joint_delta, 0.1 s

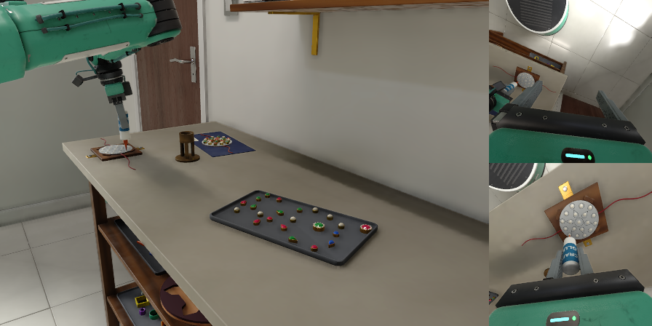R joints 99 -2 -105 80 -88 80 -69, 586 116 897, 15 -9 -98, 49 87 -1, 27. L joints 151 72 -128 119 115 -100 44, 427 391 1111, 0 0 -100, 0 100 0, 110. Torso joints 572. Base. Camera -57 -948 1174, 70 64 -32, 67 -74 0

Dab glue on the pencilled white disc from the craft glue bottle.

R506500504500504504499497 B500500500
